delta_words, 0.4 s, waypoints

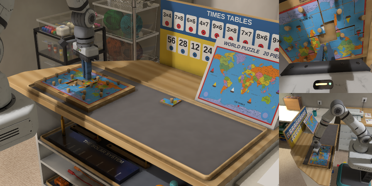R -200 619 1420, 0 100 0, -60 0 80, 10. Base. Camera 667, 0 44 90, 100 0 0

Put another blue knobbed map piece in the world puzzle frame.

R right 1 down 5 close 4 B500500500
